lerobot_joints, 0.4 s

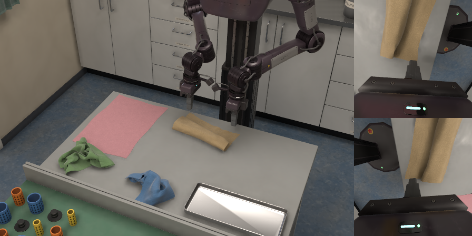R joints -32 1 -31 111 54 -68 -116, 256 -109 895, 11 0 -99, 99 -1 11, 0. L joints -21 17 -33 110 10 -80 -63, 297 102 904, 9 1 -100, -100 0 -9, 0. Torso joints 945. Base. Camera 1699 501 2069, -71 -33 -62, -41 91 -1
{"right_j1.pos": -31.9, "right_j2.pos": 0.6, "right_j3.pos": -30.7, "right_j4.pos": 110.5, "right_j5.pos": 54.2, "right_j6.pos": -67.6, "right_j7.pos": -116.1, "right_grip.pos": 0, "left_j1.pos": -20.6, "left_j2.pos": 16.6, "left_j3.pos": -33.0, "left_j4.pos": 110.4, "left_j5.pos": 9.7, "left_j6.pos": -80.2, "left_j7.pos": -63.3, "left_grip.pos": 0, "t1.pos": 944.6, "forward.pos": 0.0, "left.pos": 0.0, "turn_left.pos": 0.0}

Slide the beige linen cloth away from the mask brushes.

{"right_j1.pos": -30.1, "right_j2.pos": 0.6, "right_j3.pos": -30.5, "right_j4.pos": 109.6, "right_j5.pos": 54.3, "right_j6.pos": -68.6, "right_j7.pos": -116.1, "right_grip.pos": 3, "left_j1.pos": -19.6, "left_j2.pos": 15.4, "left_j3.pos": -32.1, "left_j4.pos": 109.5, "left_j5.pos": 9.0, "left_j6.pos": -80.7, "left_j7.pos": -63.8, "left_grip.pos": 1, "t1.pos": 944.6, "forward.pos": -7.6, "left.pos": 0.0, "turn_left.pos": 0.0}
